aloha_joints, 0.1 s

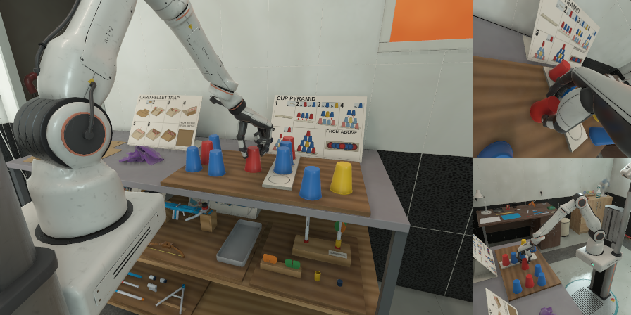R joints 22 26 109 -63 24 73, 627 -285 889, -1 0 -100, 63 -78 0, 46, tips 21 31 176, 34 98 178, 9 98 178, -14 57 92, -30 56 83. Torso joints 526. Base. Camera -339 -365 1214, 93 14 -34, 14 -99 -3
[0.393, 0.456, 1.908, -1.102, 0.411, 1.276, 0.34, 0.021, 0.031, 0.176, 0.034, 0.098, 0.178, 0.009, 0.098, 0.178, -0.014, 0.057, 0.092, -0.030, 0.056, 0.083, 0.526, 0.000, 0.000, 0.000]

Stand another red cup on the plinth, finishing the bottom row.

[0.396, 0.422, 1.919, -1.058, 0.431, 1.224, 0.22, 0.022, 0.037, 0.175, 0.033, 0.093, 0.177, 0.009, 0.094, 0.177, -0.014, 0.057, 0.088, -0.029, 0.057, 0.079, 0.526, 0.000, 0.000, 0.000]
